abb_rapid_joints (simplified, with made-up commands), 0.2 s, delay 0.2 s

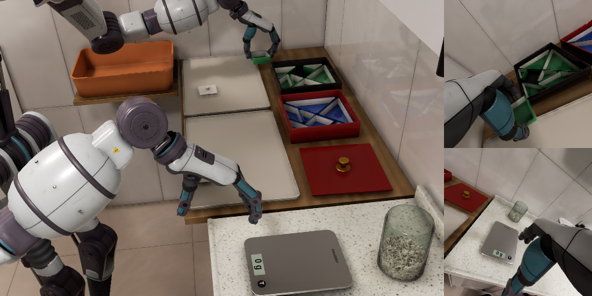R joints 34 35 -35 121 28 -85 31, 597 -121 204, 0 0 -100, 97 26 0, 119, tips 21 -14 152, 30 130 154, 6 130 154. L joints -10 40 43 91 40 -67 -1, 390 831 99, -3 1 -100, -85 -52 2, 64, tips 21 -14 153, 33 -98 155, 9 -98 155. Torso joints 568. Base. Camera 899 -774 864, -32 75 -58, 93 36 -6
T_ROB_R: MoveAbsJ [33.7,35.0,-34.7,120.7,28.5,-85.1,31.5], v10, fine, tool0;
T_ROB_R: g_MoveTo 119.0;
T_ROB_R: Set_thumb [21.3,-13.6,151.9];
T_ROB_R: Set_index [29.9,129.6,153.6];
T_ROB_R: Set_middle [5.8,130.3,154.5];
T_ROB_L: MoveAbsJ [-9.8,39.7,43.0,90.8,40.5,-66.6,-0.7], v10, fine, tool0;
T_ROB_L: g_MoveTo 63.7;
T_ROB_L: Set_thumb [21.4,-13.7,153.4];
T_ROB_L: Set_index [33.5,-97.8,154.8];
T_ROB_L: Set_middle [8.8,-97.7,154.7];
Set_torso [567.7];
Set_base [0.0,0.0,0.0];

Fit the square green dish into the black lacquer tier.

T_ROB_R: MoveAbsJ [33.7,35.1,-34.6,120.7,28.6,-85.0,31.5], v10, fine, tool0;
T_ROB_R: Set_thumb [21.2,-13.5,151.9];
T_ROB_R: Set_index [30.0,129.5,153.6];
T_ROB_R: Set_middle [5.7,130.2,154.5];
T_ROB_L: MoveAbsJ [1.6,49.7,30.6,72.9,63.8,-64.8,-33.2], v400, fine, tool0;
T_ROB_L: g_MoveTo 48.9;
T_ROB_L: Set_thumb [21.6,-26.2,152.2];
T_ROB_L: Set_index [32.9,-91.7,154.3];
T_ROB_L: Set_middle [8.8,-90.6,153.5];
Set_base [-0.1,0.1,0.0];
